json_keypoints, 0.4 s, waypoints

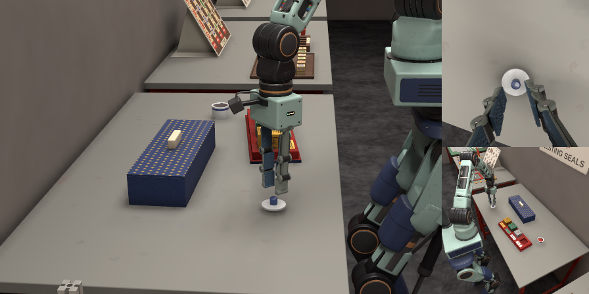R 355 427 63, 1 1 -100, 63 -77 0, 32. Base. Camera 281 1692 614, 13 -93 -35, -99 -13 -3
{"arm": {"points": [353.7, 425.9, 183.4, 338.1, 447.3, 63.5, 371.2, 406.9, 63.4]}, "base": [0.0, 0.0, 0.000]}

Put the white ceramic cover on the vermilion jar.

{"arm": {"points": [356.7, 426.3, 156.2, 341.0, 447.6, 36.3, 374.1, 407.2, 36.2]}, "base": [0.2, -0.1, 0.000]}
